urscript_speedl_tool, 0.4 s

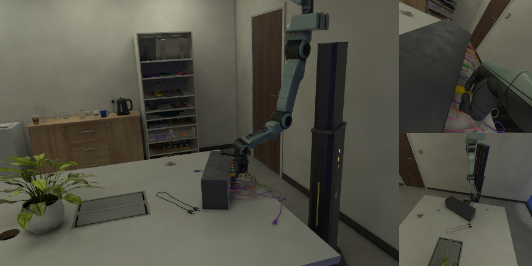R 184 715 1641, -10 99 1, 31 2 95, 0, tips 22 43 129, 25 68 131, 8 53 89, -13 48 80. Base. Camera 1574, -1 26 97, 100 5 0

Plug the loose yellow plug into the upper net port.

speedl(in_tool([0.000, -0.002, 0.001, 0.00, 0.00, 0.00]), a=5)
rq_move(255)
set_thumb([0.012, 0.075, -0.046])
set_index([0.016, -0.066, -0.049])
set_middle([0.000, 0.002, -0.014])
set_ring([0.000, 0.002, -0.014])
set_base([0.000, 0.000, 0.000])
